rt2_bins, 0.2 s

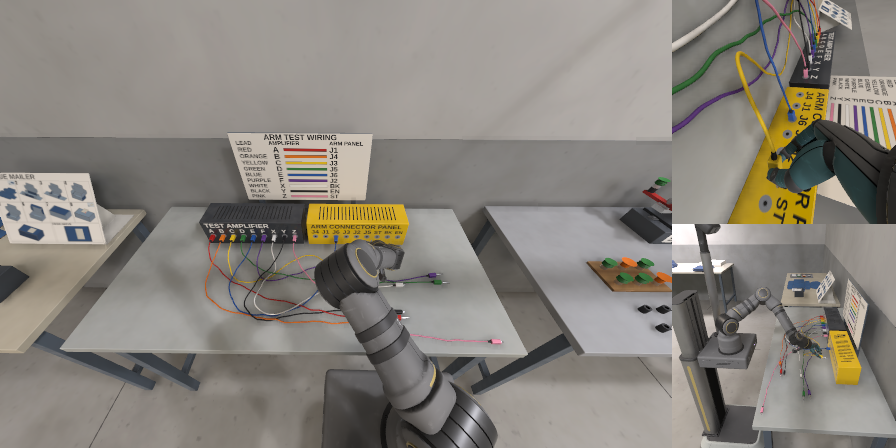R 596 57 76, 63 -30 -72, 43 90 0, 3, tips 13 27 104, 13 49 105, 5 37 54. Base. Camera 22 161 760, 71 2 -70, 3 -100 0

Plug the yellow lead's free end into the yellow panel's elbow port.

0 128 147 130 127 128 157 255 128 128 128 128 128 128 128 128 128 128 128 128
